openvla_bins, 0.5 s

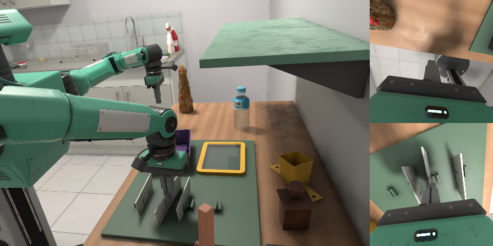R -43 186 723, 10 91 40, -94 -5 34, 2. L -118 -101 1208, 10 91 40, -20 41 -89, 0. Base. Camera 514, -10 -91 -41

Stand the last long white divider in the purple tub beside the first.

124 74 126 127 122 125 0 128 128 128 128 128 128 0 128 128 128
